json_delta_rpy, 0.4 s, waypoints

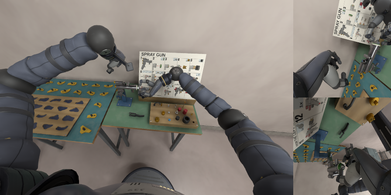R 534 112 1018, 0 100 7, -55 6 -84, 14, tips 17 27 107, 18 68 108, 6 44 74, -10 40 65, -21 38 58. L 549 227 1122, 17 49 -85, -94 33 0, 18, tips 17 -24 106, 17 -70 107, 6 -43 75, -10 -40 66, -22 -39 60. Base. Camera 129 10 1394, 67 8 -74, 12 -99 0

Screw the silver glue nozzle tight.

{"right": {"position": {"x": -0.2, "y": -1.3, "z": -1.4}, "rotation": {"roll": 2.0, "pitch": -47.1, "yaw": -4.2}, "grip": 0.07, "thumb": {"thumb_x": 0.1, "thumb_y": 2.6, "thumb_z": 0.1}, "index": {"index_x": 0.5, "index_y": -7.7, "index_z": 0.1}, "middle": {"middle_x": 0.0, "middle_y": -0.1, "middle_z": 0.0}, "ring": {"ring_x": 0.0, "ring_y": 0.1, "ring_z": 0.6}, "little": {"little_x": 0.0, "little_y": 1.0, "little_z": 1.0}}, "left": {"position": {"x": -0.4, "y": -0.4, "z": 0.4}, "thumb": {"thumb_x": -0.1, "thumb_y": 0.2, "thumb_z": 0.0}, "index": {"index_x": 0.0, "index_y": -0.1, "index_z": 0.1}, "middle": {"middle_x": 0.0, "middle_y": 0.0, "middle_z": 0.1}, "ring": {"ring_x": 0.0, "ring_y": -0.1, "ring_z": 0.2}, "little": {"little_x": 0.2, "little_y": 0.0, "little_z": 0.1}}}
